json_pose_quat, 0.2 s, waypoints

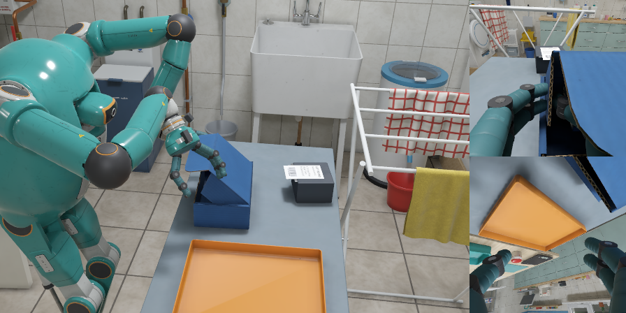R 478 -190 199, 54 -39 -74, 66 74 9, 93, tips 0 -56 145, 12 54 147, -12 54 146. L 474 104 121, 95 -2 -31, -3 -100 -1, 0, tips 0 8 145, 12 -6 146, -12 -6 146. Base. Camera 652 -1233 902, -8 86 -51, 99 10 2
{"right": {"position": [0.478, -0.190, 0.199], "rotation": [0.349, 0.349, 0.866, -0.086], "gripper": 0.093, "thumb": [0.000, -0.056, 0.145], "index": [0.012, 0.054, 0.147], "middle": [-0.012, 0.054, 0.146]}, "left": {"position": [0.474, 0.104, 0.121], "rotation": [0.002, 0.810, -0.014, 0.587], "gripper": 0.000, "thumb": [0.000, 0.008, 0.145], "index": [0.012, -0.006, 0.146], "middle": [-0.012, -0.006, 0.146]}, "base": [0.000, 0.000, 0.000]}

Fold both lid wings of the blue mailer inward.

{"right": {"position": [0.484, -0.173, 0.212], "rotation": [0.292, 0.406, 0.861, -0.089], "thumb": [0.000, -0.055, 0.145], "index": [0.012, 0.055, 0.147], "middle": [-0.012, 0.055, 0.146]}, "left": {"position": [0.475, 0.103, 0.121], "rotation": [0.002, 0.811, -0.016, 0.585], "thumb": [0.000, -0.013, 0.132], "index": [0.012, 0.018, 0.134], "middle": [-0.012, 0.008, 0.139]}}
